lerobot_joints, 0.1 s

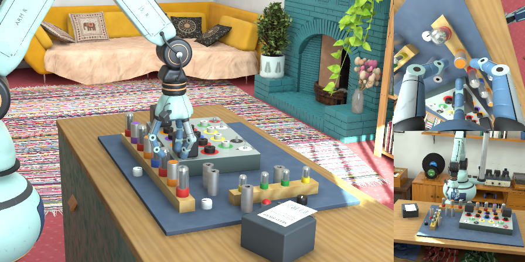R joints 4 20 116 0 38 -119, 427 -29 133, 1 0 -100, -42 91 -1, 47, tips 0 -32 146, 27 16 147, -27 16 147. Torso joints 311. Base. Camera -61 -1370 646, 36 88 -31, 93 -37 1
{"j1.pos": 3.8, "j2.pos": 20.1, "j3.pos": 116.4, "j4.pos": 0.2, "j5.pos": 37.9, "j6.pos": -119.0, "grip.pos": 33, "thumb_x.pos": 0.0, "thumb_y.pos": -31.6, "thumb_z.pos": 146.4, "index_x.pos": 27.4, "index_y.pos": 15.7, "index_z.pos": 146.5, "middle_x.pos": -27.4, "middle_y.pos": 15.7, "middle_z.pos": 146.5, "t1.pos": 310.8, "forward.pos": 0.0, "left.pos": 0.0, "turn_left.pos": 0.0}

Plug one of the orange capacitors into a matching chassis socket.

{"j1.pos": 3.8, "j2.pos": 20.4, "j3.pos": 116.6, "j4.pos": 0.2, "j5.pos": 37.4, "j6.pos": -118.9, "grip.pos": 34, "thumb_x.pos": 0.0, "thumb_y.pos": -32.1, "thumb_z.pos": 146.5, "index_x.pos": 27.9, "index_y.pos": 15.8, "index_z.pos": 146.6, "middle_x.pos": -27.9, "middle_y.pos": 15.8, "middle_z.pos": 146.6, "t1.pos": 310.8, "forward.pos": -0.1, "left.pos": 0.2, "turn_left.pos": 0.0}
